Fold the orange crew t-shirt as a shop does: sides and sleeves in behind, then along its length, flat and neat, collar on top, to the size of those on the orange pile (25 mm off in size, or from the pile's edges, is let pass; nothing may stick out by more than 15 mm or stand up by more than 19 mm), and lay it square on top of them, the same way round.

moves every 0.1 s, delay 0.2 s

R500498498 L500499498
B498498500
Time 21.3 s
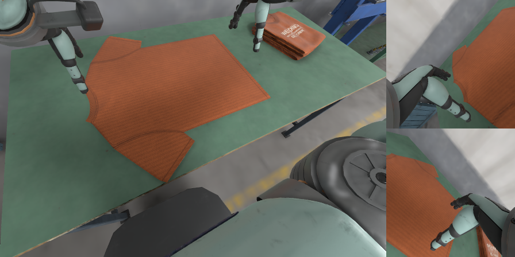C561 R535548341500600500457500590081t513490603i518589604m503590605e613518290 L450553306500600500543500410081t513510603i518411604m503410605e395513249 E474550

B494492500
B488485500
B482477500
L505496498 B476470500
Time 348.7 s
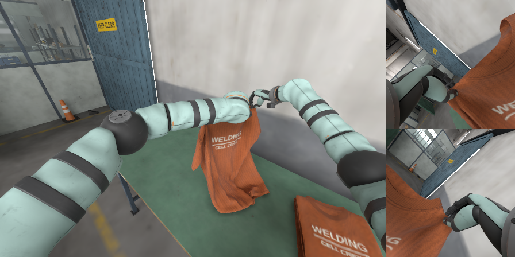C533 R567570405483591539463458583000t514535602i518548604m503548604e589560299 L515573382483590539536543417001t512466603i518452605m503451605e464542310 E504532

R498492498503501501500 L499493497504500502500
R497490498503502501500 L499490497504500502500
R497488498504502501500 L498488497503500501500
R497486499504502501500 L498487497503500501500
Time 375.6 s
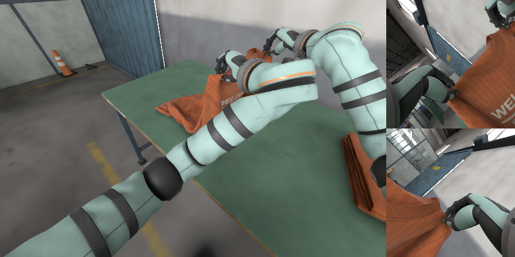C545 R562544383482574565480433571000t514535603i519548605m504548604e598565281 L519547346474574562529567432001t512466603i517452605m503451605e481575286 E504532

hold
hold
hold
hold
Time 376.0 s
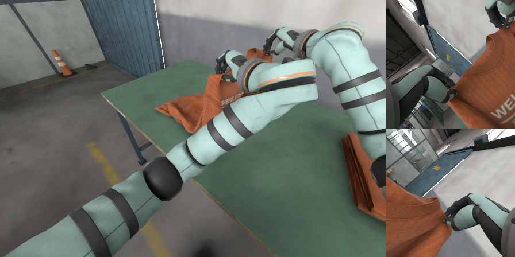C545 R562544383482574565480433571000t514535603i519548605m504548604e598565281 L519547346474574562529567432001t512466603i517452605m503451605e481575286 E504532

hold
hold
hold
hold
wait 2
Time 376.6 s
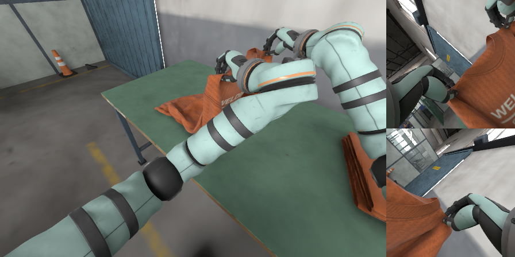C545 R562544383482574565480433571000t514535603i519548605m504548604e598565281 L519547346474574562529567432001t512466603i517452605m503451605e481575286 E504532

hold
hold
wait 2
Le491491510
Le484484517
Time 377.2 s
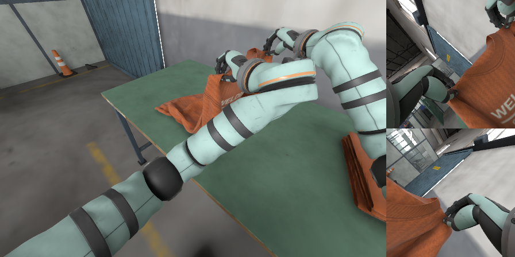C545 R562544383482574565480433571000t514535603i519548605m504548604e598565281 L519547346474574562529567432001t512466603i517452605m503451605e481575286 E504532

Le483482517
Le485481515
Le486479513
Le486478512
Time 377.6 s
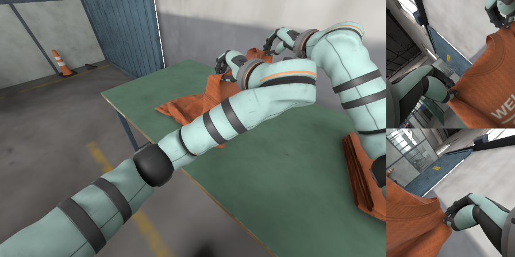C545 R562543383482574565480433571000t514535603i519548605m504548604e599565280 L519546346473574562529567432001t512466603i517452605m503451605e475568292 E504532

Le487477511
Le489478509
hold
hold
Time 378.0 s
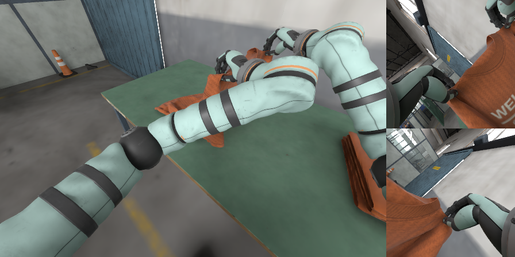C545 R562543383482574565480433571000t514535603i519548605m504548604e599565280 L519546346473574562529568432001t512466603i517452605m503451605e469560297 E504532

hold
hold
hold
Re505492499
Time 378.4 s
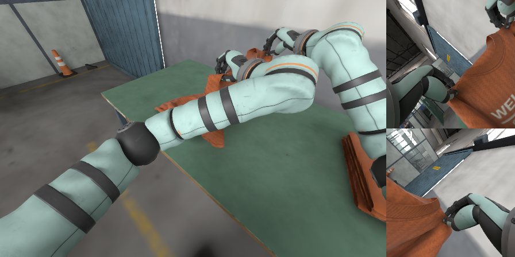C545 R562544383482574565480433571000t514535603i519548605m504548604e598565280 L519547346473574562529567432001t512466603i517452605m503451605e469559297 E504532

Re512481496
R499497498e515475493
Re513473493
Re511473494
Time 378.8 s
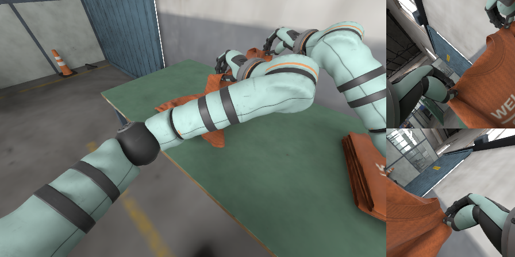C545 R562543383482574565480433571000t514535603i519548605m504548604e603559278 L519547346474574562529567432001t512466603i517452605m503451605e469559297 E504532

Re508473495
Re505475496
hold
hold
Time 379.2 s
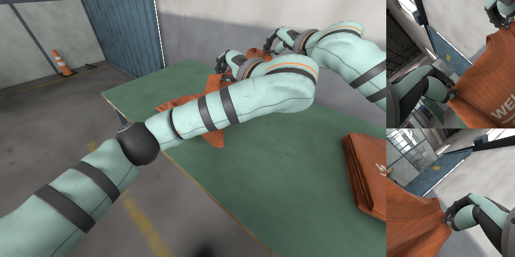C545 R562543383482574565480433571000t514535603i519548605m504548604e608547275 L519546346474574562529567432001t512466603i517452605m503451605e469559297 E504532

hold
hold
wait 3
R499501498498499499500 L499500498498501499500
R500504498496497498500 L499503498496503499500e494495503
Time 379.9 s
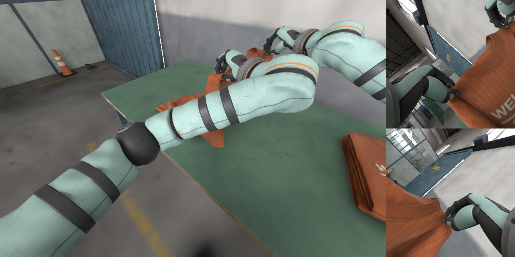C545 R562543383482574565480433571000t514535603i519548605m504548604e608546275 L519546346474574562529567432001t512466603i517452605m503451605e469559297 E504532

R500507498496496498500 L499507497496504499500
R501511497496497498500 L500511497496504498500
R502515496496497498500 L501515497495503498500
R503518496496497498500 L502517496495503499500
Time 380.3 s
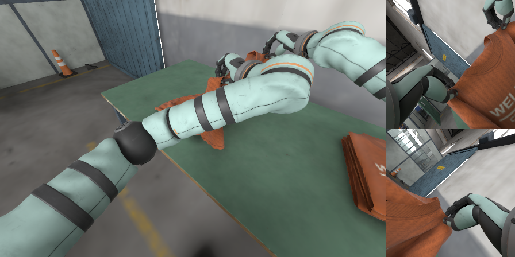C545 R563548383481578559475438574000t514535603i519548605m504547604e608545275 L520550346478578558527562427001t512466603i517452605m503451605e467560298 E504532

R504522496496497498500 L502520496496504499500e493503502
R504524495496497498500 L502521496496504499500e491503503
R503525495495497498500e501506499 L502522496495503498500e493504502
R504526495495497498500 L503524496495503498500
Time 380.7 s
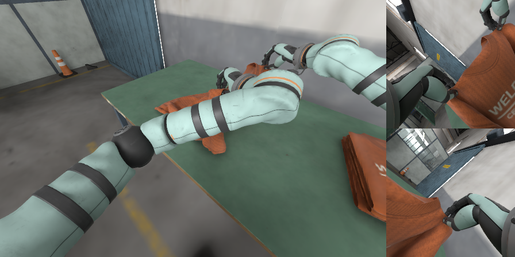C545 R565559381481583552469444577000t514535603i519548605m504547604e610548273 L522561345483583553523556421001t512466603i517452605m503451605e465563298 E504532

R504525495496497498500 L503525495496504499500
R504527495496496498500 L503525495496504499500
R504525495496496498500 L502523496495503498500
R504524495496497498500 L502522496495503498500e494502501
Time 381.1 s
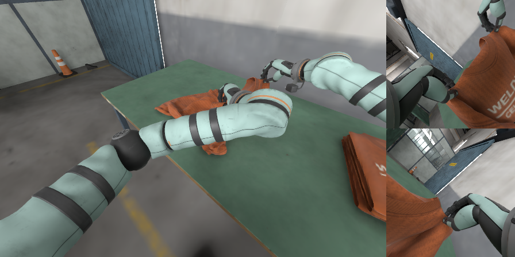C545 R567572379480587546464450579000t515535603i519548605m504547604e611551273 L524573343487586549520550416001t512466603i517452605m503451605e462567298 E504532

R503523495495497498500 L502521496495504499500
R503520496495497498500 L502518497495504499500
R502516497496497498500 L501515497495503498500
R501512497496497498500 L501512497496503498500
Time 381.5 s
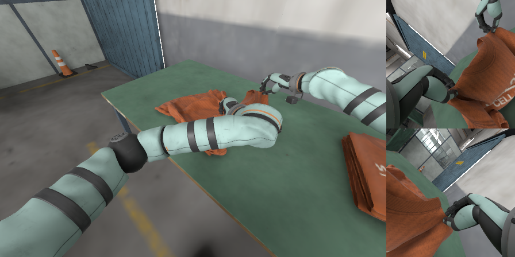C545 R569582378481590540459456580000t515535603i519548605m504547604e610556272 L525582343491590543517544412001t512466603i517452605m503451605e460569298 E504532

R501509497496497498500 L500508498496504498500
R500505498496497498500 L499504498496504499500
L499500498497502499500
R499498499
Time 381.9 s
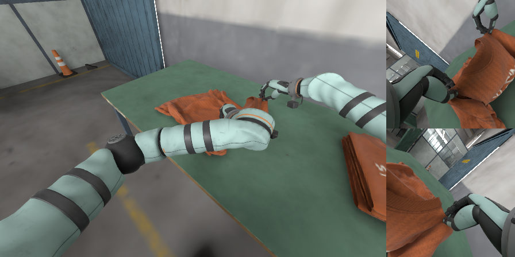C545 R570587377481592533454462580000t515535603i519547605m504547604e609558274 L526586342495592538513538409001t513466603i517452605m503451605e457570298 E504532

L499498499
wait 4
L499499499
hold
L499498499
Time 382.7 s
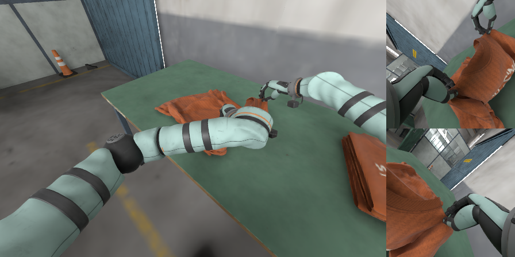C545 R570587377481593533454462581000t515535603i519547605m504547604e609558274 L526587342495593537513537408001t513466603i517452605m503451605e457570298 E504532

hold
hold
B499499500
B494493500
B485482500
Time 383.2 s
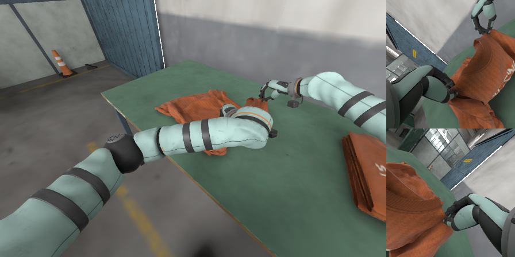C545 R570587377482593533454463581000t515535603i519547605m504547604e609558274 L526587342495593537513537408001t513466603i517452605m503451605e458570298 E504532

B475471500
B468464500
B466462500
B469465500
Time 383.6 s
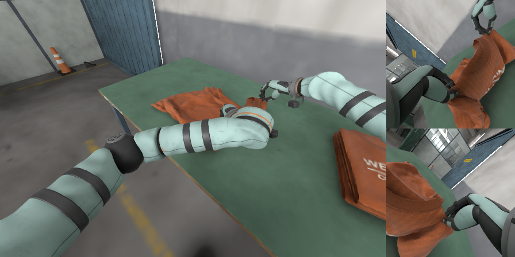C545 R570586376481593533454462580000t515535603i519547605m504547604e607557275 L526586342495593537513537408001t513466603i517452605m503451605e456570300 E504532

B476473500
B486484500
hold
hold
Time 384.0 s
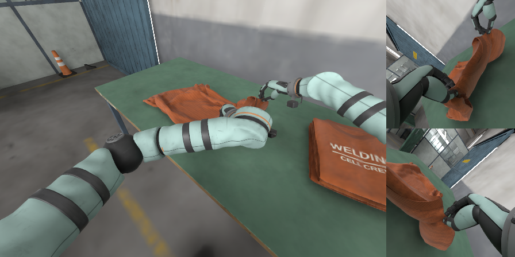C545 R569587378481592533454462580000t515535603i519547605m504547604e606558276 L525587343495593537513538408001t513466603i517452605m503451605e455570300 E504532

hold
hold
hold
hold
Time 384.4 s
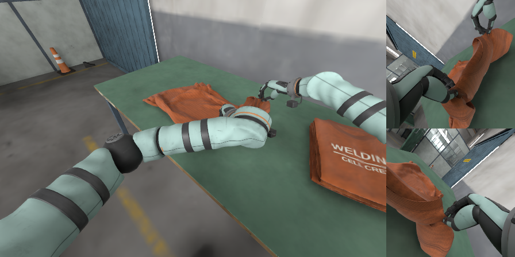C545 R570587377482593532454463581000t515535603i519547605m504547604e609557273 L526587342496593537513537408001t513466603i517452605m503451605e458570298 E504532

hold
hold
hold
R499498498
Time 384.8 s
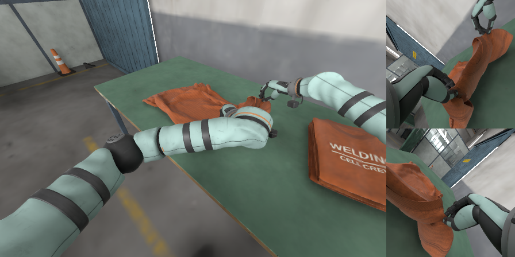C545 R570587377481593533454462581000t515535603i519547605m504547604e609558274 L526587342495593537513537408001t513466603i517452605m503451605e457570298 E504532

hold
hold
hold
R499500498 L499500498
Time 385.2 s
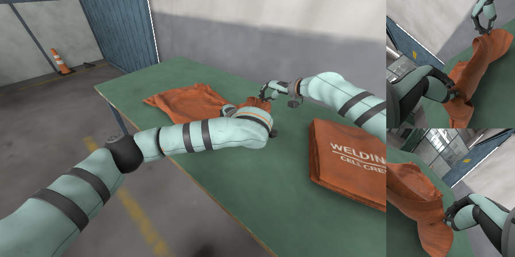C545 R570587377481593533454462581000t515535603i519547605m504547604e609558274 L526587342495593537513537408001t513466603i517452605m503451605e457570299 E504532

R499502497499500499500 L499502497499500500500
R500504496 L500505496498500500500
R501507495499500499500 L501508495
R502511493498500499500 L501511494499500499500
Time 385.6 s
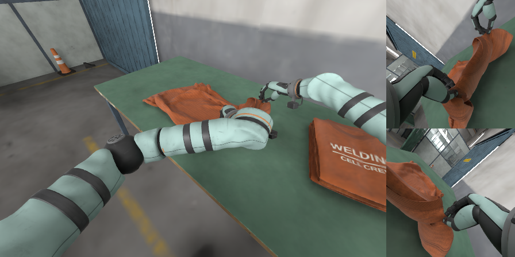C545 R570588376482593532454464581000t515535603i519547605m504547604e609558273 L526588342495593536513536408001t513466603i517452605m503451605e458571298 E504532

R502513492 L501513493498500499500
R502515492499500499500 L502515492
R502516491499500499500 L502517491499500500500
R503517490498500499500 L502517491498500500500
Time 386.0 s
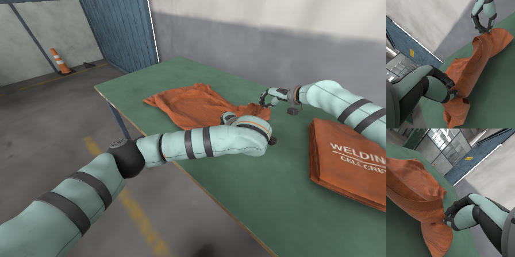C545 R572595374483594530453466582000t515535603i519547605m504547604e611560272 L527595339496594534513534407001t513466603i517452605m503451605e458575297 E504532

R503517490 L502517492e502505498
R503517491499500499500 L502517492499500500500e502504498
R503517491499500499500 L502517492498500500500e502506497
R503515491498500499500 L502516492e502506497
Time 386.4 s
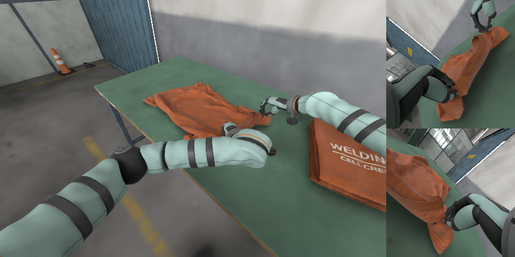C545 R574604370484595528453468582000t515535603i519547605m504547604e612564269 L529604335496595531513532406001t513466603i517452605m503451605e459578295 E504532

R502513492 L502514492498500499500
R501512493499500499500 L501511493
R501509494499500499500 L500509495499500500500
R501506496498500499500 L500506496498500500500
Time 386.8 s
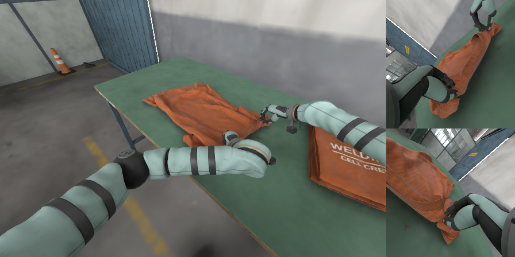C545 R575610367485595526453470583000t515535603i519547605m504547604e614566267 L530610333496596529513529405001t513466603i517452605m503452605e460581294 E504532

R500503497 L500503497
R499500498
L499499498
hold
